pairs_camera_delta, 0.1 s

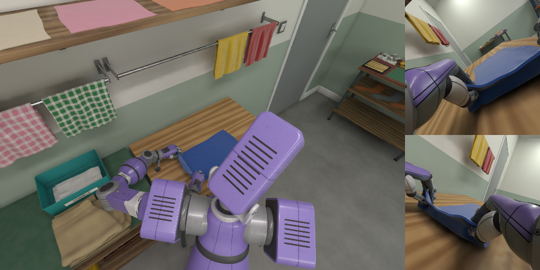R -43 239 1138, -8 8 99, 47 -87 10, 0, tips 15 48 120, 20 59 126, 5 57 125, -12 51 121. L -147 126 1231, 38 34 86, -69 72 3, 0, tips 20 -48 121, 21 -60 126, 5 -50 122, -13 -51 122. Base. Camera 1052, 2 -66 -75

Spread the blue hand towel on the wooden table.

R: position x=-3 y=+7 z=+4 rotation rx=-0.2 ry=-0.2 rz=+0.1 thumb thumb_x=+4 thumb_y=+25 thumb_z=-14 index index_x=+0 index_y=-24 index_z=-11 middle middle_x=+0 middle_y=-11 middle_z=-5 ring ring_x=+0 ring_y=+0 ring_z=+0 | L: position x=-4 y=+7 z=+4 rotation rx=-0.1 ry=-0.1 rz=+0.1 thumb thumb_x=+0 thumb_y=-26 thumb_z=-15 index index_x=-1 index_y=+25 index_z=-11 middle middle_x=+0 middle_y=+6 middle_z=-3
